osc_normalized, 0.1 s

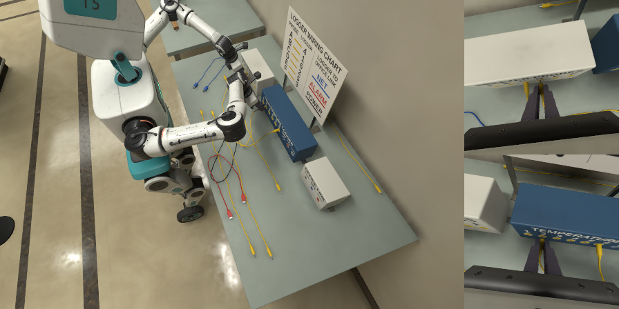R 583 -45 61, 50 1 -87, 1 -100 0, 11. L 579 184 60, 39 1 -92, 0 -100 0, 11. Base. Camera 246 -732 973, 10 47 -88, 94 -33 -7

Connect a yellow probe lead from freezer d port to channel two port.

[0.022, -0.003, 0.009, 0.000, 0.000, 0.000, 1.00, 0.022, 0.002, 0.008, -0.002, -0.009, -0.006, 1.00, -0.003, 0.000, 0.001]
